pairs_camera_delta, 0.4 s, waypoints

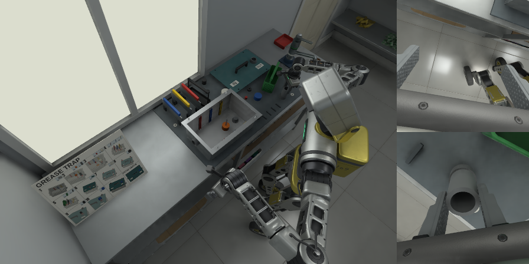R 549 -266 1487, -1 51 86, -18 -84 50, 38. L 88 216 986, -18 26 95, 70 -64 31, 110. Base. Camera 1219, 1 -51 -86

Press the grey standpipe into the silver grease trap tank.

R: position x=-33 y=-13 z=-60 rotation rx=+0.0 ry=-1.0 rz=-1.4 grip=-9 | base forward=+0 left=+0 turn_left=+0.0
